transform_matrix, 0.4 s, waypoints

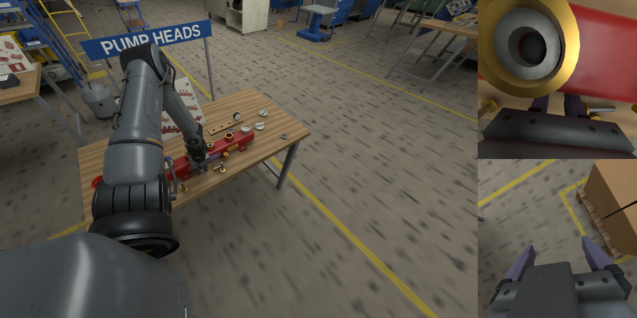R 348 -219 848, 48 0 -88, 0 -100 0, 94. L 126 631 835, -4 9 -99, 95 32 0, 30. Base. Head 75 52. Camera 180 73 1594, 16 60 -78, 96 -26 0
right matrix: 0.880 0.001 0.476 0.348 0.000 -1.000 0.003 -0.219 0.476 -0.003 -0.880 0.848; gripper: 0.094
left matrix: -0.315 0.948 -0.036 0.126 0.944 0.317 0.095 0.631 0.101 -0.004 -0.995 0.835; gripper: 0.030
base: 0.000 0.000 0.000
head: 1.305 0.900

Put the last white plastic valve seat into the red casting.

right matrix: 0.880 0.002 0.476 0.348 0.000 -1.000 0.003 -0.219 0.476 -0.003 -0.880 0.848
left matrix: -0.315 0.948 -0.035 0.143 0.944 0.317 0.096 0.616 0.102 -0.003 -0.995 0.884; gripper: 0.020
head: 1.304 0.901
